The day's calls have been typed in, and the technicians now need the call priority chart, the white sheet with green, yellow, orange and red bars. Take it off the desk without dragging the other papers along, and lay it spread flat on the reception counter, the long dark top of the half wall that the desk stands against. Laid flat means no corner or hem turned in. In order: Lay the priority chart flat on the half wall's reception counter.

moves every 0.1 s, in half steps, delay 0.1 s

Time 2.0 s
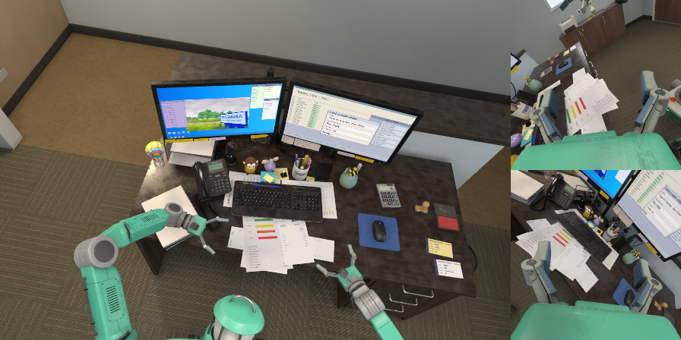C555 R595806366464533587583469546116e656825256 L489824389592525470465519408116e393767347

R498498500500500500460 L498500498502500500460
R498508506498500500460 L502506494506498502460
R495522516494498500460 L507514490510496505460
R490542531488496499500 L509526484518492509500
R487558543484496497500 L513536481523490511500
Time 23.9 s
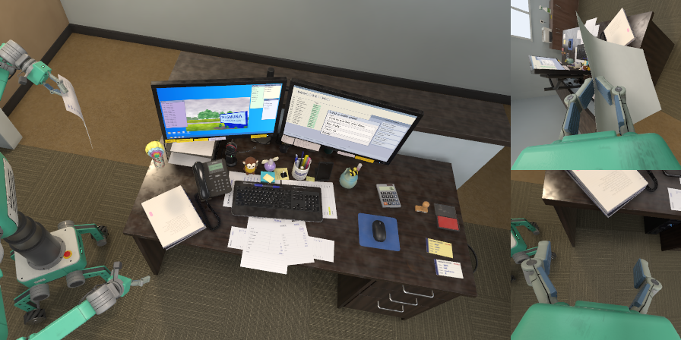C555 R401853361521573565595500469116e319812279 L326758513576556466435571471003e233777579

B529557468
B531560466
B532562464
B533565462
B534567461
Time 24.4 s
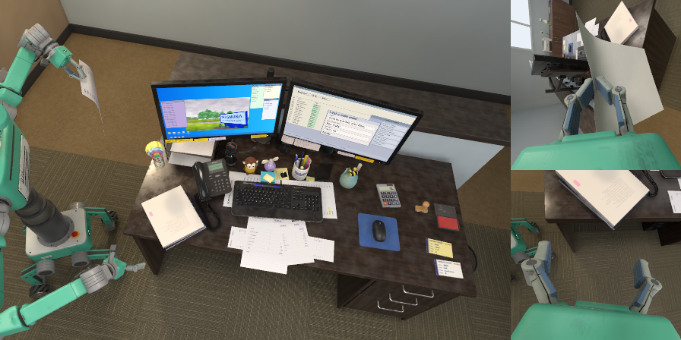C555 R395853376529573562591500458116e304812305 L338758537571556457432571479003e254777612

B535569461
B535569461
B535570460
B535569460
B536569460
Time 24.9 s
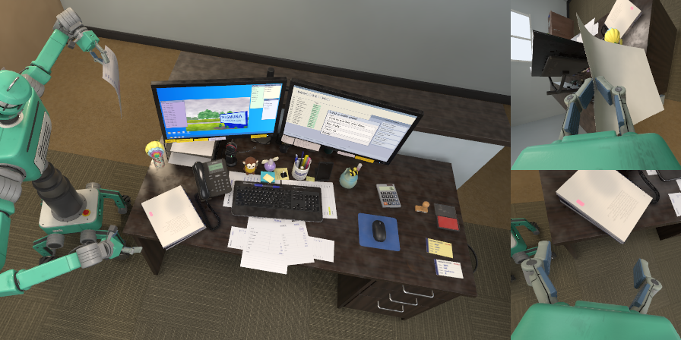C555 R390852395537573557584500445116e290812337 L356758562565555448430571489003e284777649

B535567462
B534567462
B533566462
B532563464
B531561465
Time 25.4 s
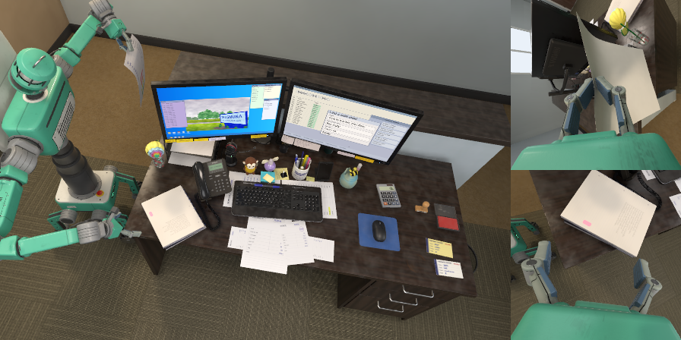C555 R388853414545573551575500434116e280812371 L378758584557556439429571499003e319777680

B529558467
B527555469
B525551471
B524547473
B522543475
